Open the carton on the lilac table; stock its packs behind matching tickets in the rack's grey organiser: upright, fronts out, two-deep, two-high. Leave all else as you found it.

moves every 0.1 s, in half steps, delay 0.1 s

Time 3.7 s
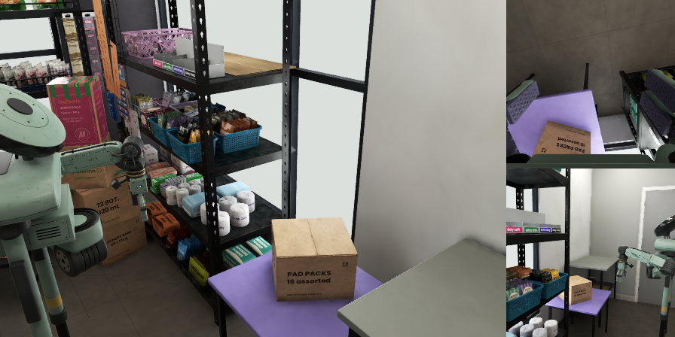C523 R398681574500600500461500592120e311639556

hold
R500494500
R500480500e500482500
R500464500e500464500
R500454500e500454500
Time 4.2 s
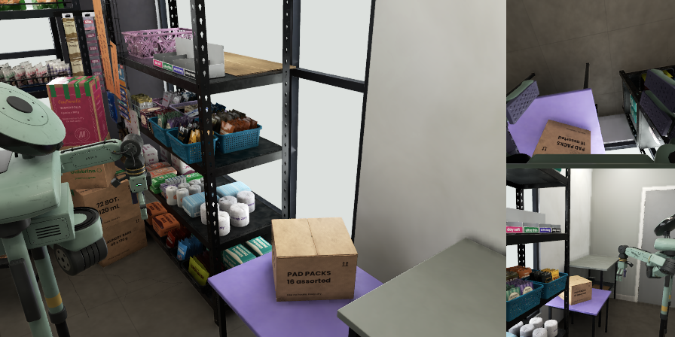C523 R398676574500600500461500592120e311635556

R500450500e502454500
R500454500e500458500
R500464500e500462500
R500478500e498468500
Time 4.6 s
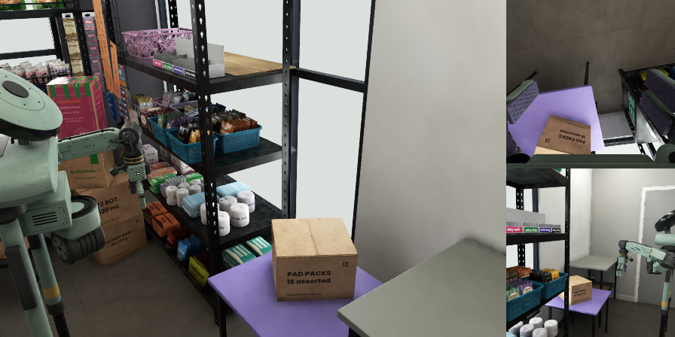C523 R398667574500600500461500592120e312628556

hold
hold
R500500500
hold
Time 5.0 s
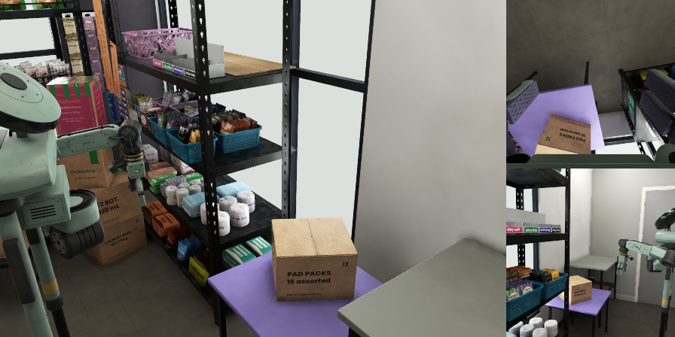C523 R398666574500600500461500592120e311624556

hold
E507498
E526491
E556480
E589468
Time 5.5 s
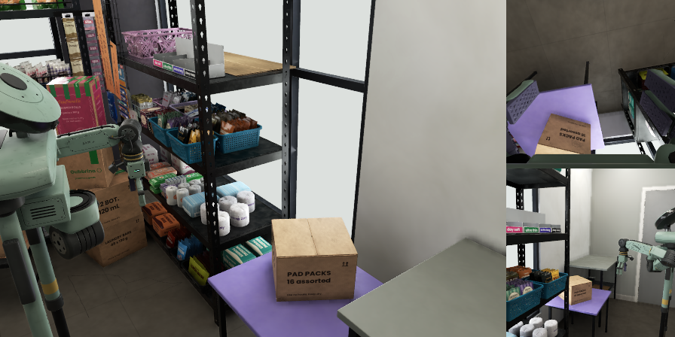C523 R398666574500600500461500592120e311624556

E619457
E641449
E654444
E655444
